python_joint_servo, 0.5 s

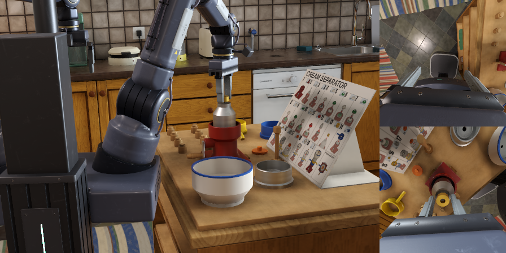R joints 18 5 -10 103 -19 63 100, 351 -425 1009, 0 0 -100, -86 51 0, 41. L joints -36 18 1 95 -17 80 42, 374 50 1107, 0 0 -100, 0 -100 0, 110. Torso joints 511. Base. Camera -1197 -342 1328, 97 2 -26, 1 -100 -4
right.servo_j([0.321, 0.092, -0.172, 1.805, -0.329, 1.097, 1.744])
right.gripper.move(0.041)
left.servo_j([-0.623, 0.309, 0.023, 1.661, -0.289, 1.397, 0.729])
left.gripper.move(0.110)
torso.move(0.511)
base.move(0.000, 0.000, 0.000)

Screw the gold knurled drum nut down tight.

right.servo_j([0.370, 0.091, -0.117, 1.805, -0.337, 1.102, 0.578])
